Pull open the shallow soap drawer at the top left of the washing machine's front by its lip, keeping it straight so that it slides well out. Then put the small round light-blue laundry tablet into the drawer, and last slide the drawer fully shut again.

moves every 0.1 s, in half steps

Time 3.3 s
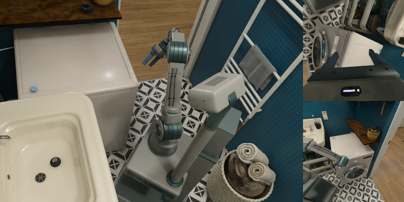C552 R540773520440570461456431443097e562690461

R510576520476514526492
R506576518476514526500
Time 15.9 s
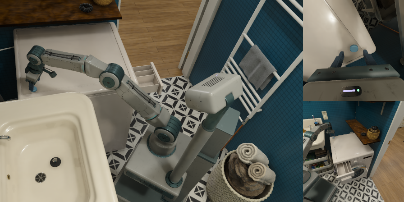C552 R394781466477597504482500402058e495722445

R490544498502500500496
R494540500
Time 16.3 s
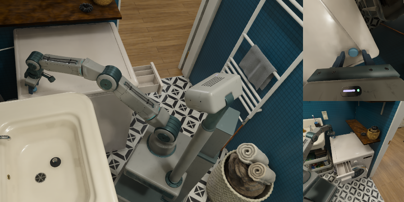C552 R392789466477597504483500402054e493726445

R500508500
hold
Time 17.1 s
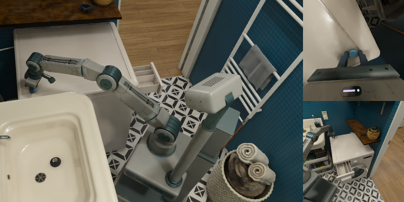C552 R392790466476597504482500402033e493726445

hold
hold
R506480500
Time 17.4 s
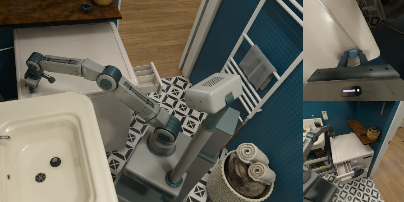C552 R392790467476597504482500402033e493726445

R512460502
R532436508500504500500
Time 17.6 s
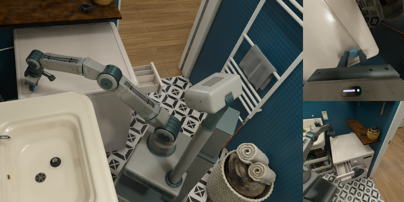C552 R393786467476597504482500402033e494724445

R554430518498508498500
R584444530498514498500e562432520
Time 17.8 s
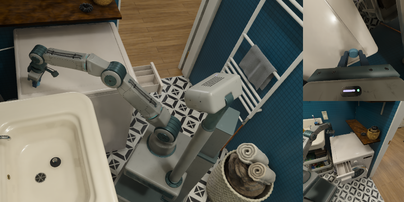C552 R397780468477597505480500402033e498719445

R604474536498520498500
R616494540498522498500
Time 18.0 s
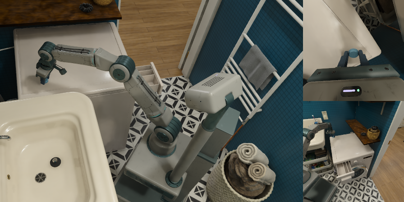C552 R410776473478597506472499404033e506710447

R618498542498522498500
R618500542498522498500
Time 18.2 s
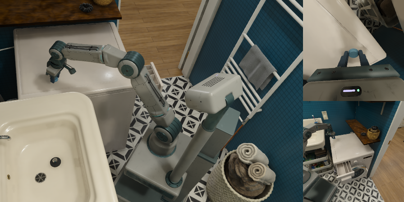C552 R421776477479597507465499406033e515702447

R618500544500524498500
R618500542498524498500
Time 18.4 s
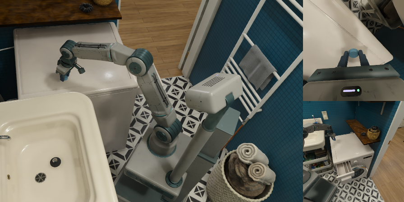C552 R430776481479597508459499409033e523696446

R618500542498524498500
R618500542498522498500
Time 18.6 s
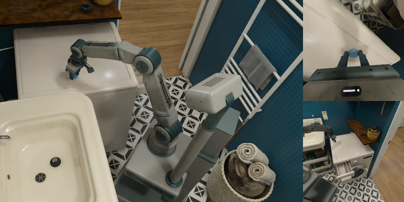C552 R442776485480598509451498413033e531691445

R618500540498522496500
R618500540498524496500
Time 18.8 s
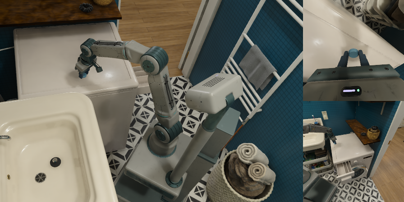C552 R456776490483598510443498418033e537688443

R618500542498524498500
R616500542500522498500
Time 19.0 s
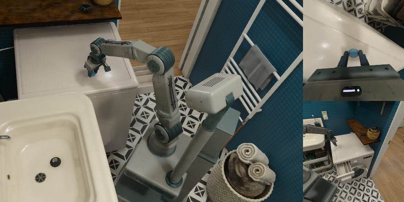C552 R465776493483598511438498422033e543685441

R618500542500522498500
R616500540498524498500
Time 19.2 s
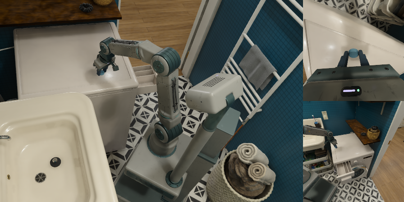C552 R479776499485598512431498428033e549683439

R618500540498524498500
R618500540498522496500
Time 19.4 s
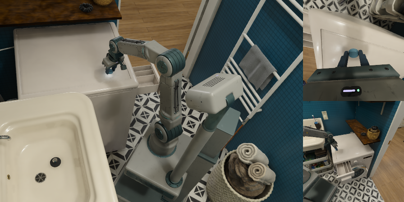C552 R491776503487598513425498434033e553682437

R618500540498522496500
R616500542498524498500
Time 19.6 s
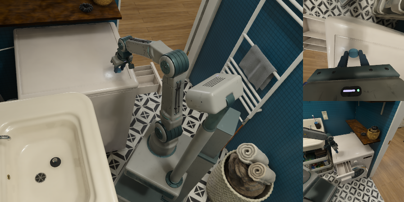C552 R503776507489599513420499440033e556681435

R618502542500524498500
R618500540500522498500
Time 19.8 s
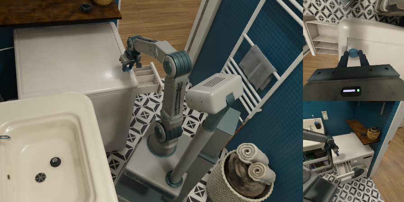C552 R511776510490599513416499445033e559680434

R618502540498522496500
R616504540498524498500
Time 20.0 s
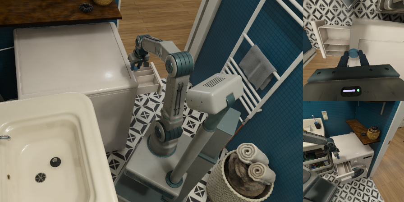C552 R526777516492599513412499453033e561680434

R614514540500524498500
R602540534500520498500
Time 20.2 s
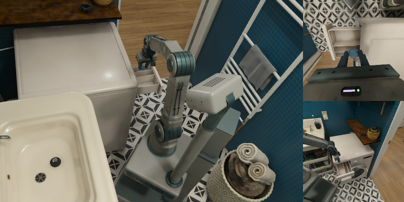C552 R537778520493599514408499461033e563680435

R584568528500514498500
R554588518498508498500
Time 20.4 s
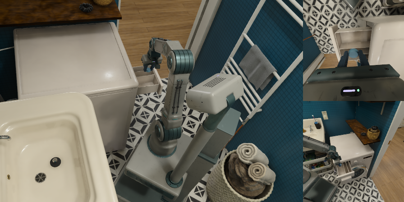C552 R545786522495599514406500465033e563681439

R530590510
R512572502
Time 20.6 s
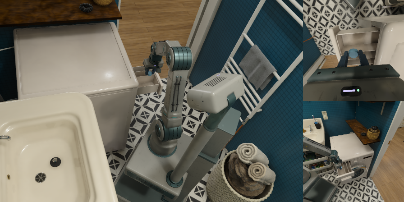C552 R547795524495599513406499466033e562683445

R504548498
R498522496
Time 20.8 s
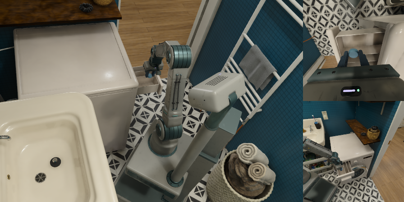C552 R548799524495599513406500466033e561684448

R496508494
R498500494502500500500
